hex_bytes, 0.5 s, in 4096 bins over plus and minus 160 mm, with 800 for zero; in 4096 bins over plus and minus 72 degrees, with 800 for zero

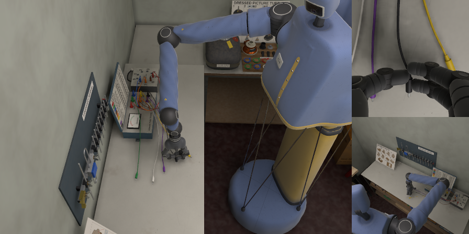R -29 1677 1093, 0 100 0, 98 0 18, 0, tips 0 -13 158, 15 4 160, -15 12 161. Base. Camera 2503, -1 77 64, 100 2 0

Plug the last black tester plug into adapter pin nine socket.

8177FE7467FA7FA80EFFF8008117F78007E97F38007F07FA800800800
